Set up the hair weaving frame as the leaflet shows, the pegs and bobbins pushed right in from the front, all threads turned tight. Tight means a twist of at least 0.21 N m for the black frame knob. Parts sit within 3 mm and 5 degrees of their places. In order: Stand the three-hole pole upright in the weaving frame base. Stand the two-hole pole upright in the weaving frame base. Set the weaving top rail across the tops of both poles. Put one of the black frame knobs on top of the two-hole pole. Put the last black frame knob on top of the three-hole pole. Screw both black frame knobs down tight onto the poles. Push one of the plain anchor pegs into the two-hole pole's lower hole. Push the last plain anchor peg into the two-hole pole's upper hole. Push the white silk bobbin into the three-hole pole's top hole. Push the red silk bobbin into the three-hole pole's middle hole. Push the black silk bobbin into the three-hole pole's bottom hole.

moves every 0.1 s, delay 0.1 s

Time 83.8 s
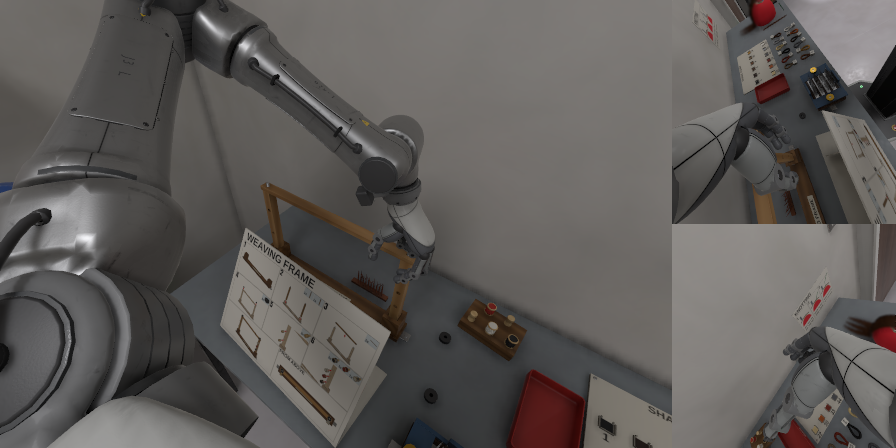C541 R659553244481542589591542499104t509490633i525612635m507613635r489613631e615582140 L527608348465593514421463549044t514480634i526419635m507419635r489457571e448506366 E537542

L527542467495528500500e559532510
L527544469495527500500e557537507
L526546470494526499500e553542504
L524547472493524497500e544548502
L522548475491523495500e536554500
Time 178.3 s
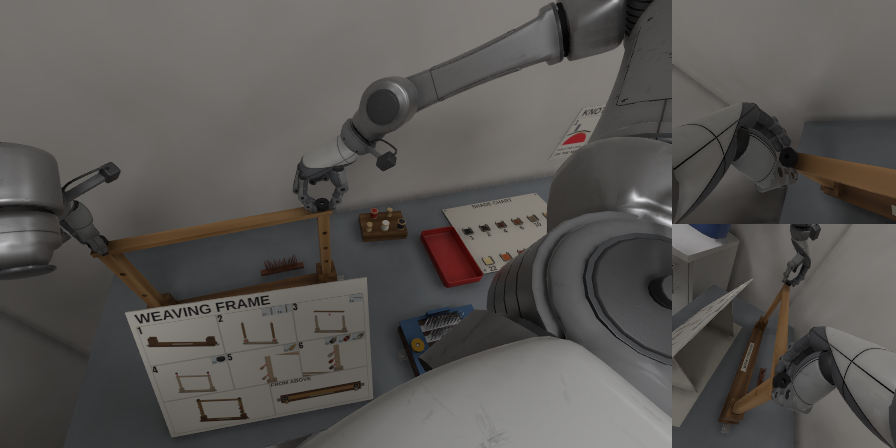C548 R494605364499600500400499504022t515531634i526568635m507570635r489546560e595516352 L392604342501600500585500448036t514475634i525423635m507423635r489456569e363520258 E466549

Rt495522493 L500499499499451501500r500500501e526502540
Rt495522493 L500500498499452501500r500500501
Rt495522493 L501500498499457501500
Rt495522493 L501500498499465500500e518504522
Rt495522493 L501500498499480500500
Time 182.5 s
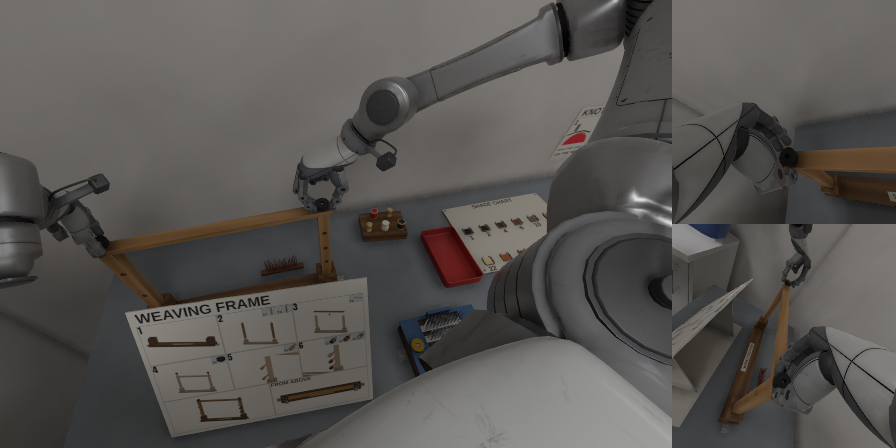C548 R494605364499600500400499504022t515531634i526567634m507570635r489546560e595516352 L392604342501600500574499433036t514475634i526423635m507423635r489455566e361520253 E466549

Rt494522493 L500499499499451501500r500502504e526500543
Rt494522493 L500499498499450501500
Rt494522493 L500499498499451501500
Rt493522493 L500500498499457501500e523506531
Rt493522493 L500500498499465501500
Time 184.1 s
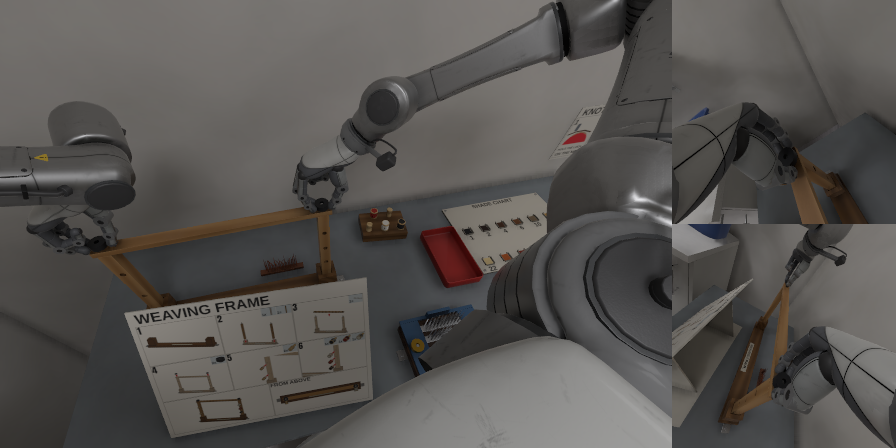C548 R494605364499600500400499504022t515531634i526568634m507570635r489546560e595516352 L392605341499600500597501525027t515472635i526428635m507430635r489457571e376522276 E466549

Rt493522493 L499500498500548499500t501485497i499503499m500504498r500499498
Rt493522493i500498500 L500499498501549499500t502478494i499507497m499508496r500500497e477497464
Rt493522493 L500499498501549499500t502479494i499511497m499510496r500500497
Rt493522493 L500499498501549499500t501481494i499512497r500500497
Rt493522493 L500499499501549499500t501481494r500500497e481502461
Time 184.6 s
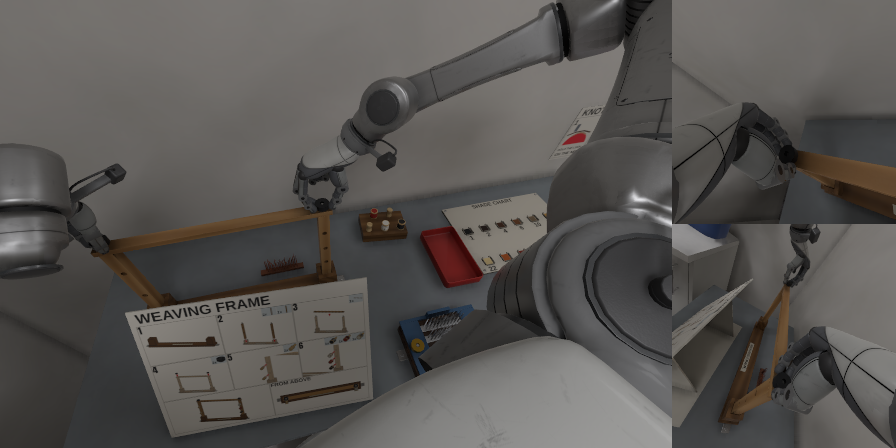C548 R494605364499600500400499504022t515531634i526567635m506569635r489546560e595516352 L392605342499600499575500434021t516467633i525428635m506432634r489457568e364520259 E466549

Rt493523492i499498499 L500499499501549499500t501481494r500499497
Rt493523492 L501499499500549499500t501481494r500499497
Rt493523492 L501499498500548499500t501481494r500499497e498487483
Rt493523492 L501499498501543499500t501481494r500499497
Rt493523492 L502499499501535498500t501480494
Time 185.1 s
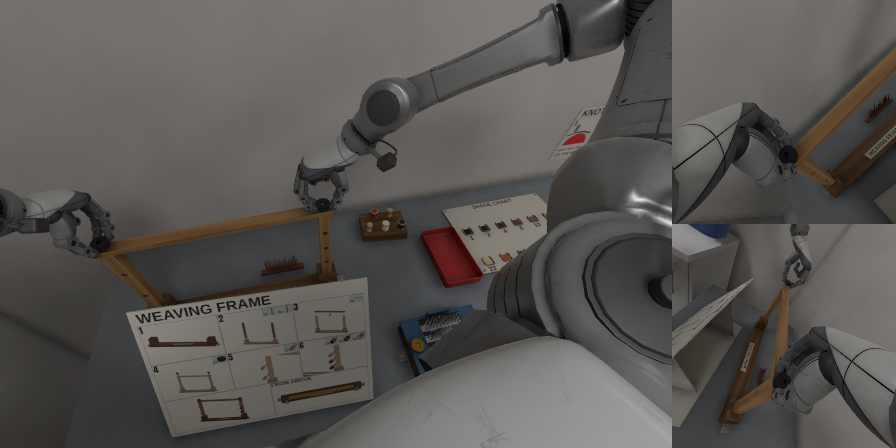C548 R495606364500600500400500504022t515530634i526567634m506569635r489546560e596516353 L392605342499600499495499400021t516468634i526429635m506433634r489455563e358518243 E466549

Rt493523492 L501498500501521499500t500480494m500508497r500499498
Rt493523492 Lt500480494r500499499
Rt493522493 Lt500480494r500499499
Rt493522493 Lt500480494m500507497
Rt493522493 Lt500484496i499508498m500505498
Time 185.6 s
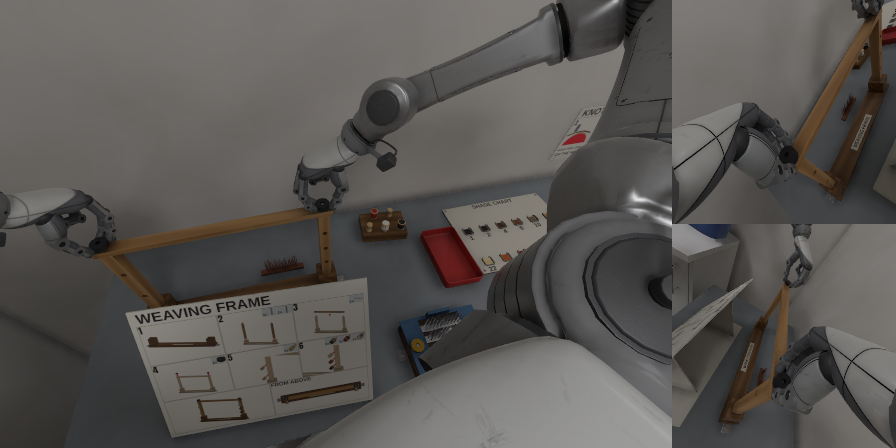C548 R495605364499600500400499504022t515530634i526568635m506569635r489546560e595516352 L392605342500600500470500405021t515468634i526430635m506433635r489454560e361509245 E466549

Rt493522493 Lt500495499i500503499m500502499
Rt493522492 L502498499499498500500t500501500i500499500m500499500
Rt493522493 L502499498499489500500
Rt493522493 L501499498500477500500i500499500m500499500
Rt492522493 L500499498501465500500t500499500i500498500e490529497
Rt492522493 L499499499501455500500t500501500i500497500m500498500
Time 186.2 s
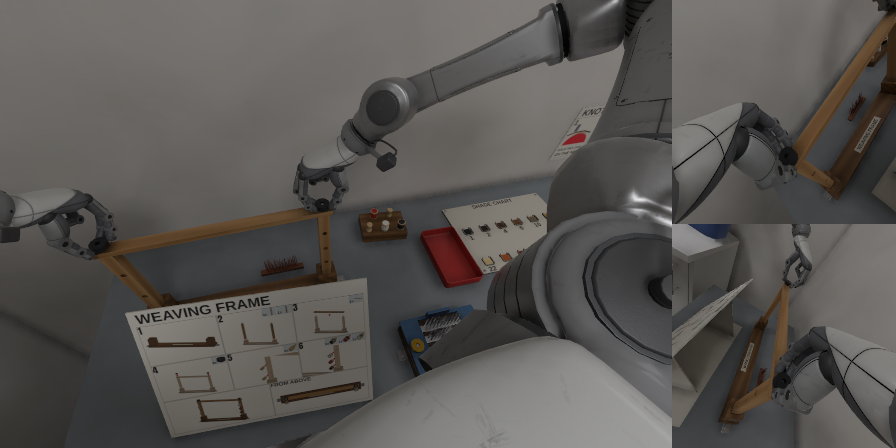C548 R495605364499600500400499504022t515531634i526568635m506569635r489546560e595516352 L392605341500600499486499401025t515471634i526429635m506431635r489454560e359515242 E466549

Rt492522493 L500499500501451500500t499505499i500495500m500493499r500502503
Rt492522493 L500499500501450501500i500497500m500492499r500503507e510505532
Rt492522493 L500499500500450501500t500503500m500494500r501503507
Rt492522493 L500498500500450501500m500499501r500501506
Rt492522493 L500499499500450502500r500500504e524500545
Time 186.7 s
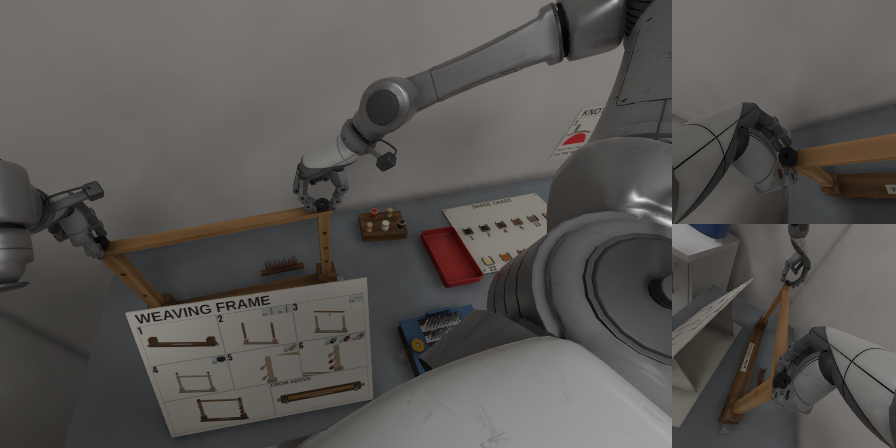C548 R494605364499600500400499504022t515531634i526568635m506569635r489546560e595516352 L392605342501600500567499426036t514476634i526424635m506423634r489457566e361521253 E466549

Rt492522493 L500499498500450502500
Rt492522493 L500498499500450501500r500500502e526503540
Rt492522493 L500498499499451501500i500499500
Rt492522493 L500498498499456502500
Rt492522493 L500499498499464502500
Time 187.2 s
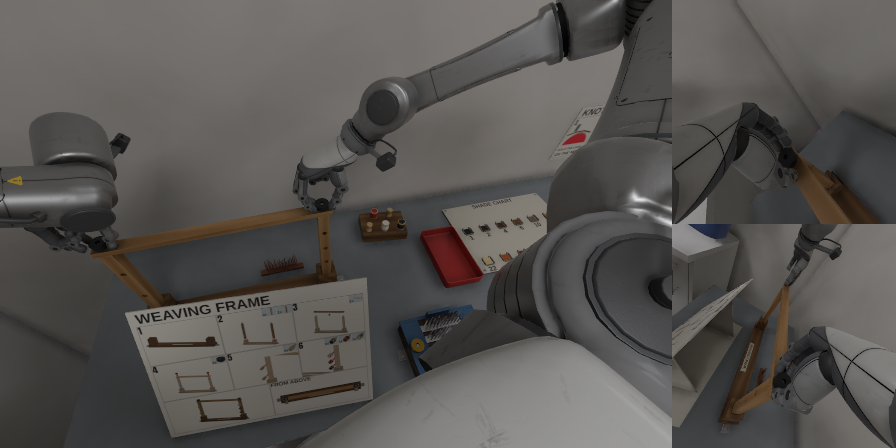C548 R494605364499600500400499504022t515531634i526568635m506569635r489546560e595516352 L392605342501600500600499508036t514476634i526424635m506424635r489457571e373521273 E466549

Rt492522493 L499499498500479501500e512504515
Rt492522493
Rt492522493
Rt492522493
Rt492522493 L500499499500499500500t500498500i500501500m500501500
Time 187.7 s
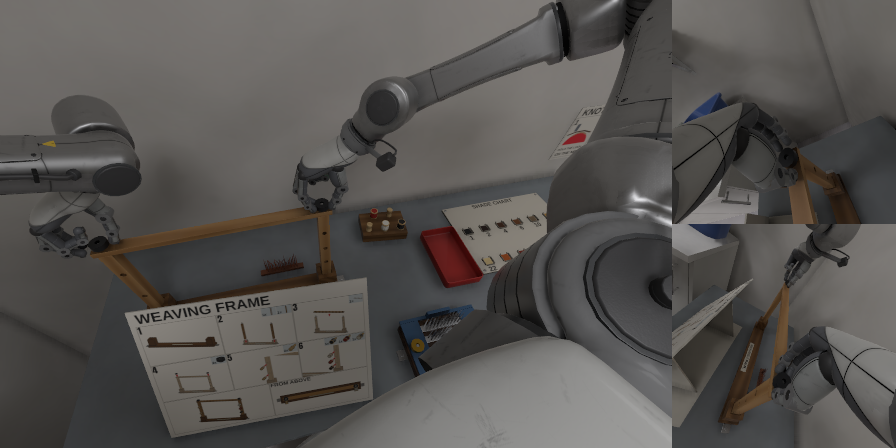C548 R494605364499600500400499504022t515531634i526568635m506569635r489546560e595516352 L392604341500600500591500541036t514476634i526423635m506424635r489457571e378523278 E466549

Rt492522493 L500500499t501495500i500504500m500505500
Rt492522493 L499501499500502500500i500504500
Rt492522493 L499500498500512500500t501496500i500504500m500505500
Rt492522493 L499500498500522500500t500501500i500504500m500504500
Rt492522493 L499499498500534500500i500504500
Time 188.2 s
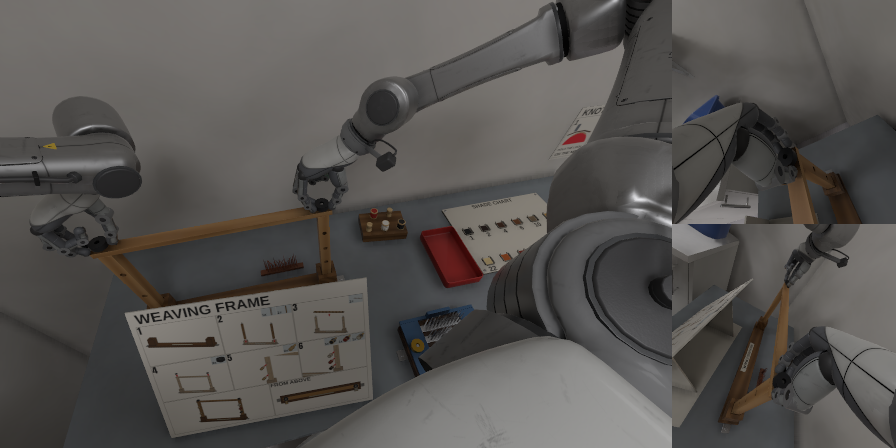C548 R494605364499600500400499504022t515531634i526568635m506570635r489546560e595516352 L392605342500600500592500538028t515472634i526427635m506428635r489457571e377523277 E466549

Rt492522493 L499499498500544500500t500495499i499501500m500501499e481494474
Rt492522493 L499499498501549499500t501485497i499504499m500505498r500499497
Rt492522493 L500499498501549499500t502477494i499508497m500509496r500500497
Rt492522493 L499500498501549500500t502478493i499510497m500510496r500500497e477501462
Rt492522493 L499499498501549500500t502479493i498510497m500512496r500500497
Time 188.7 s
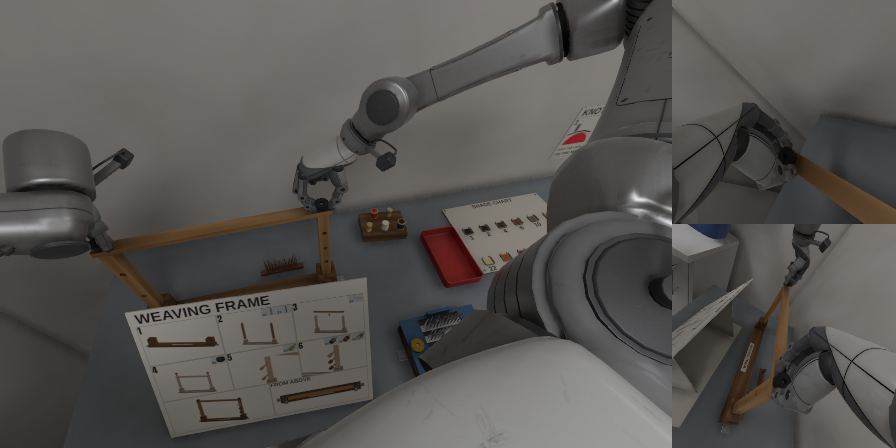C548 R494605364499600500400499504022t515531634i526568635m506570635r489546560e595516352 L392605342500600499591500458022t515469634i526430635m506431635r489456569e366521263 E466549

Rt492522493 L499499498500549499500t501479494i498510497r500500497
Rt492522493 L499499498500549499500t501480494r500500497e486500465
Rt492522493 L499499498501549498500t501479493r500499497
Rt492522493 L499499498501548498500t501479493r500499497
Rt492522493 L499500498500544499500t501479493r500499497e506477496
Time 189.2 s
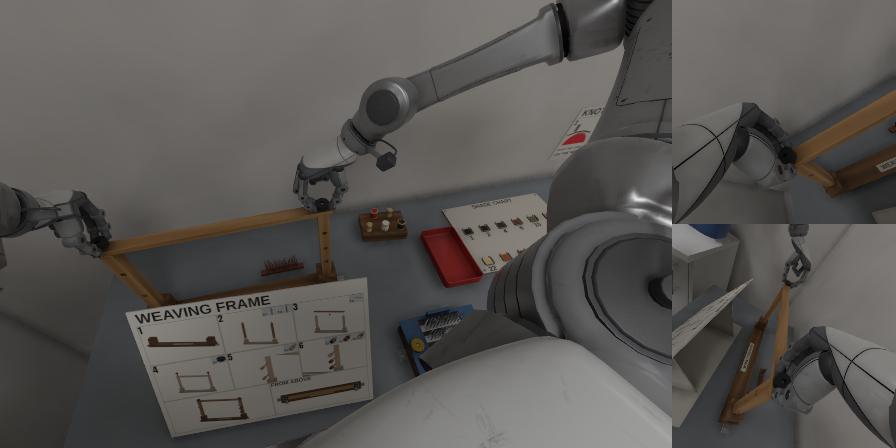C548 R495605364499600500400499504022t515531634i526568635m506570635r489546560e595516352 L393605342499600499521499402021t515469634i525431635m507431635r489456564e358520244 E466549

Rt492522493 L499500499500536499500t501479493
Rt492522493 L499499500501520499500t501479493r500499498
Rt492522493 Lt501479493
Rt492522493 Lt501479493r500498499
Rt492522493 L499499498t501479493
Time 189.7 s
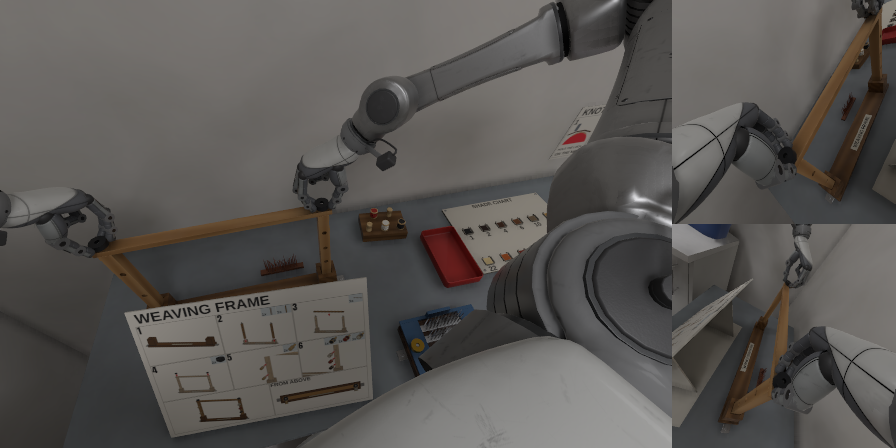C548 R494605364499600500400499504022t515531634i526568635m506570635r489546560e595516352 L392605342499600500470500405021t515469634i525431635m507431635r489455561e361510244 E466549

Rt492522493 Lt501479493
Rt492522493 Lt501484496i499508498m500509497
Rt492522493 Lt500495499i500503500m500503499
Rt492522492 L500498498500499500500t500501500i500499500m500499500
Rt492522492 L500499498500489500500
Rt492522493 L500500498500478500500
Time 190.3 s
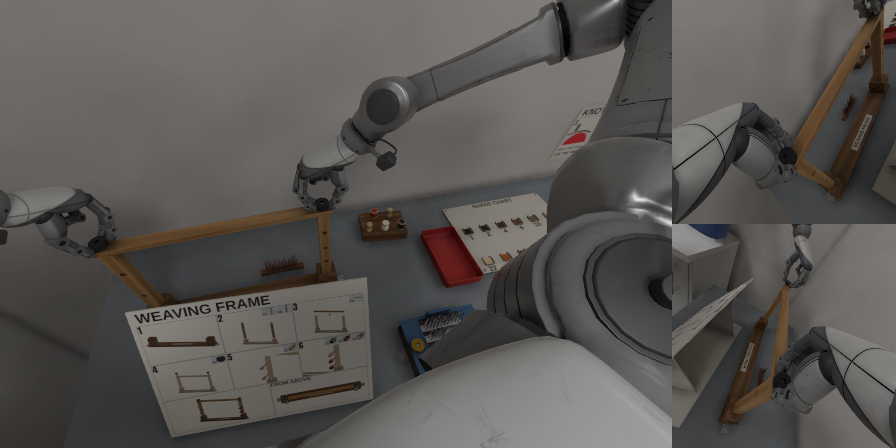C548 R494605364499600500400499504022t515531634i526568635m506570635r489546560e595516352 L392604342499600500471500404024t515470634i526430635m507430636r489453560e361510244 E466549

Rt492521493 L500499498500465500500t500500499i500499500m500499500e491526499
Rt492521493 L499499499501456500500t500502500i500497500m500497500
Rt492522493 L500499499501452500500t499505500i500494500m500493500r500502503e504513522
Rt492522493 L500500499500451500500m500495499r500501505
Rt492522493 L501500499500451501500i500498500r500501506e516499539
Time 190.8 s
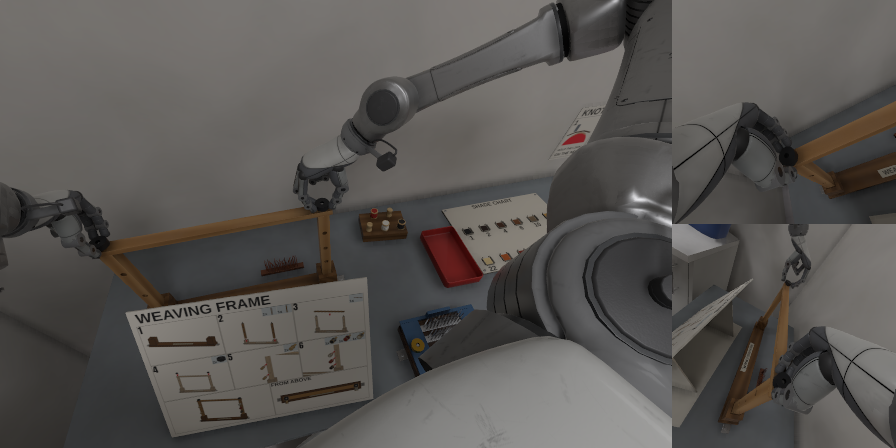C548 R495605364499600500400499504022t515531634i526568635m506570635r489546560e595516353 L392605342500600500537500407031t515473634i526426635m507426636r489454561e358521246 E466549

Rt492522493 L501500499500451501500t500501500r500501506
Rt492522493 L500499499499451501500r500501505
Rt492522493 L500500498499451501500r500502504e526499543
Rt492522493 L500500498499451501500
Rt492522493 L500499499499452501500
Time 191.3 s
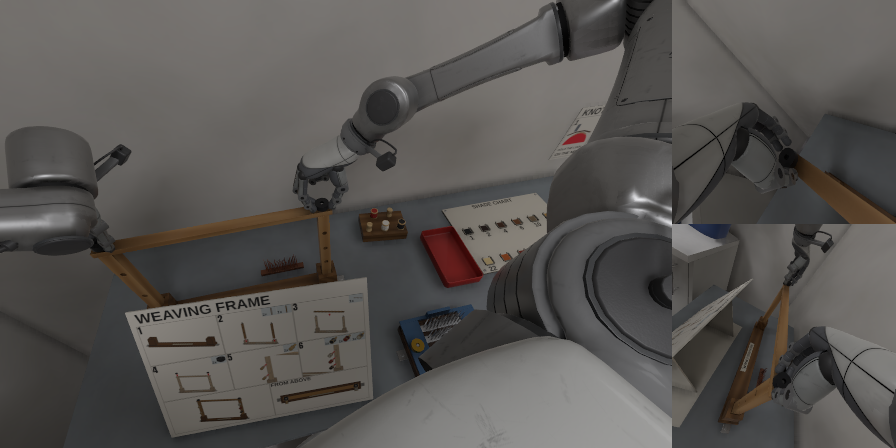C548 R494605364499600500400499504022t515531634i526568635m506570635r489546560e595516352 L392605342500600501598500482036t514476634i526424635m507423635r489456570e368521266 E466549

Rt492522493 L501500498498458500500
Rt492522492 L501500498498465500500e521499524
Rt492522493 L500499498499479500500
Rt492522493
Rt492521493
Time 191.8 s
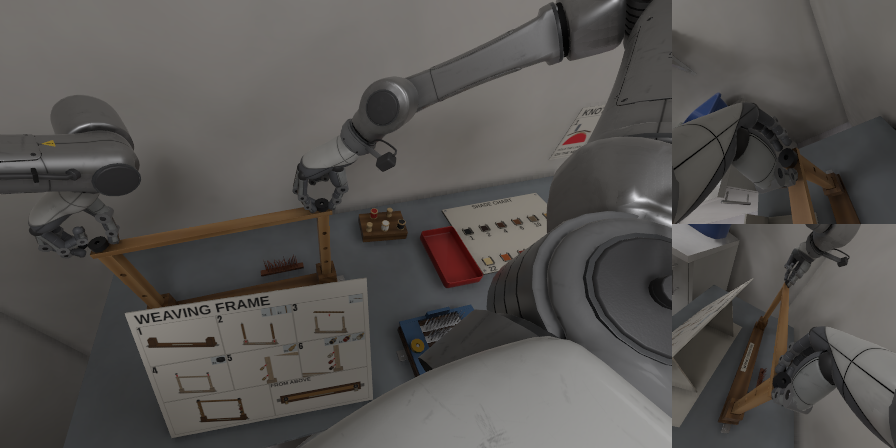C548 R494605364499600500400499504022t515531634i526568635m506570635r489546560e595516352 L392605341500600500591500541036t514476634i526424635m507423635r489457571e378522278 E466549

Rt492521493
Rt492522493 L500500499t500499500i500501500
Rt492522493 Lt501496500i500504500m500504500
Rt492522493 L500501498500502500500
Rt492521493 L499501498500511500500t501496500i500504500m500504500
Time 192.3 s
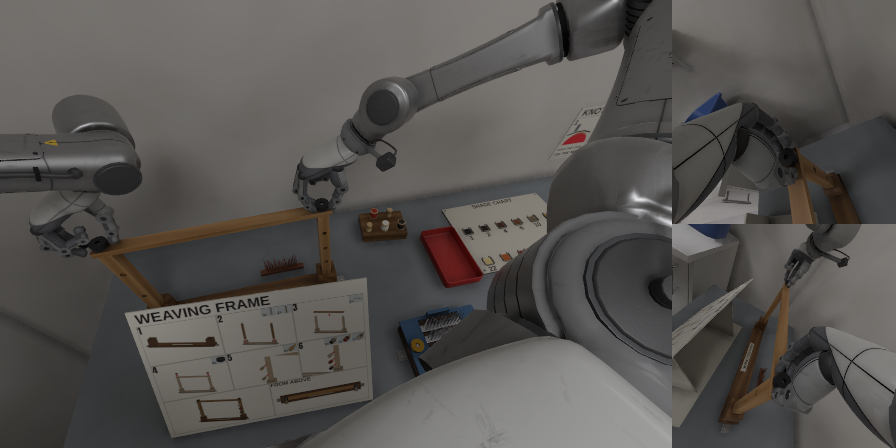C548 R494605364499600500400499504022t515531634i526568635m506570635r489546560e595516352 L392605342500600500591500541031t515473634i526426635m507425635r489457571e378522279 E466549

Rt492521493 L499500498500522500500t500497500i500504500m500504500
Rt492521493 L499499498500535500500t500501500i500504500e487495483
Rt492522493 L499499498500544500500t500501500i500499500m500499500
Rt492522493 L500499498500548499500t501492498i499502499m500502499r500499499e478497469
Rt492521493 L500500498501549499500t502482496i499507498m500507498r500500497e476499464
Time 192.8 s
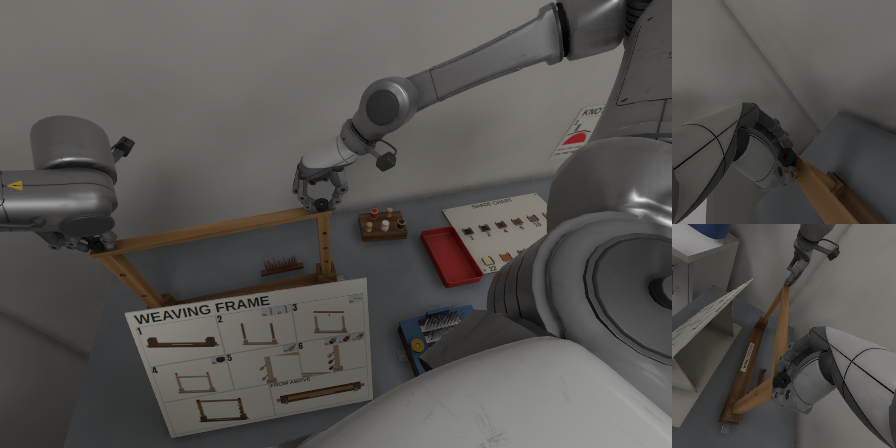C548 R494605364499600500400499504022t515531634i526568635m506570635r489546560e595516352 L392605342499600499600501493027t515473634i526430635m507429635r489457571e372520271 E466549

Rt492521493 L499500498501549499500t502477493i499510497m500510496r500500497
Rt492521493 L499500497501550499500t502479494i499510497m500509497r500500497e477502458
Rt492521493 L499500497501550499500t501480494i498511497m499509497r500500497
Rt492522493 L499499498500549499500t501480494r500500497
R499499499500500499500t492522493 L499500498500549499500t501480494r500499497e491496472
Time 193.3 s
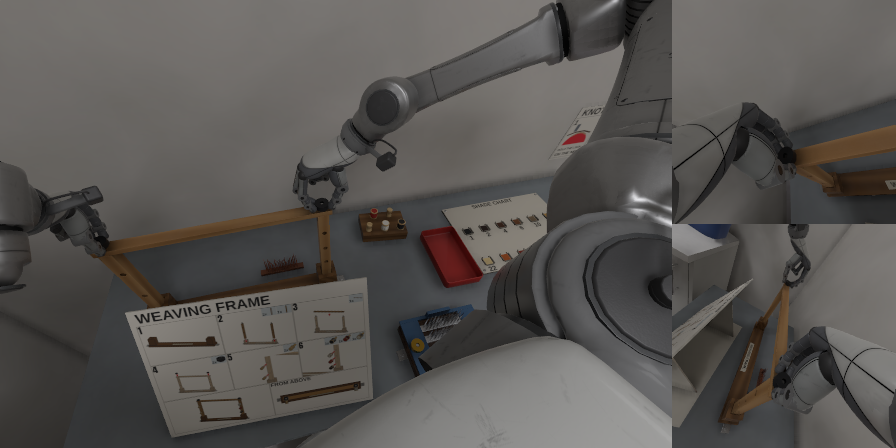C548 R494605364499600500400499504022t515531634i526568635m506570635r489546560e595516352 L393605342499600499547500412021t516468634i526431635m506430634r489457566e360520251 E466549

Rt492522493 L499500498501548499500t501480494r500499497
Rt492522493 L499500498501543498500t501480494r500499497
Rt492522492m500488494 L499500498500536498500t501480494r500499497e516466512
Rt492522492 L499499499501521499500t501480494
Rt492522493 L499499500t501480494r500499499
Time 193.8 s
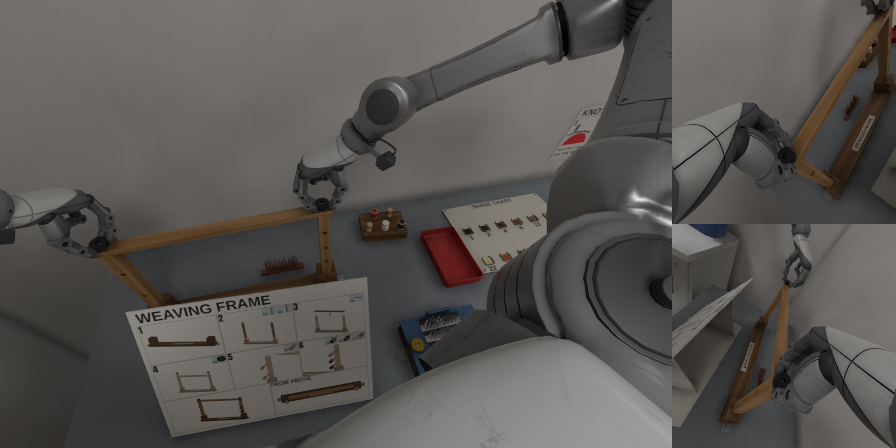C548 R495605364500600500400500505022t515531634i526568635m507570635r489546560e595516353 L393605342500600500472500404021t516468634i525431635m506431635r489455561e361510245 E466549

Rt492521493 Lt501480494r500499499
Rt492521493 Lt501480494
Rt492521493 Lt501480494
Rt492521493m499488495 Lt500485496i499508498m500507498
Rt492521493 Lt500495499i500503499m500502499
Rt492521493 L500499498500498500500t500501500i500499500m500499500
